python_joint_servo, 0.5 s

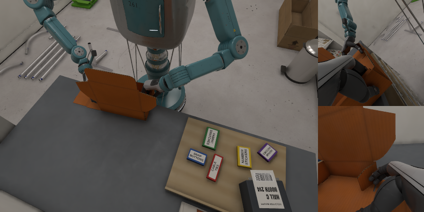R joints 73 47 -113 102 143 17 -10, 466 -82 795, -5 76 -64, 100 6 -1, 74, tips 15 1 124, 22 89 125, 4 92 126. L joints 32 40 -40 105 76 -66 -54, 414 133 798, 7 -9 -99, -3 100 -10, 3, tips 15 -38 123, 20 -56 125, 3 -56 124. Torso joints 288. Base. Camera 855 351 1499, -49 -20 -85, -34 94 -3
right.servo_j([1.269, 0.822, -1.972, 1.784, 2.503, 0.288, -0.175])
right.gripper.move(0.074)
right.move_thumb(0.015, 0.001, 0.124)
right.move_index(0.022, 0.089, 0.125)
right.move_middle(0.004, 0.092, 0.126)
left.servo_j([0.552, 0.700, -0.700, 1.834, 1.331, -1.152, -0.946])
left.gripper.move(0.003)
left.move_thumb(0.015, -0.038, 0.123)
left.move_index(0.020, -0.056, 0.125)
left.move_middle(0.003, -0.056, 0.124)
torso.move(0.288)
base.move(0.000, 0.000, 0.000)

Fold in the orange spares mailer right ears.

right.servo_j([1.005, 1.024, -1.591, 1.721, 2.253, -0.014, -0.091])
right.gripper.move(0.075)
right.move_thumb(0.015, 0.002, 0.124)
right.move_index(0.021, 0.092, 0.125)
right.move_middle(0.004, 0.091, 0.125)
left.servo_j([0.552, 0.700, -0.700, 1.833, 1.333, -1.152, -0.950])
left.gripper.move(0.000)
left.move_thumb(0.018, -0.073, 0.104)
left.move_index(0.020, -0.032, 0.111)
left.move_middle(0.005, -0.045, 0.118)
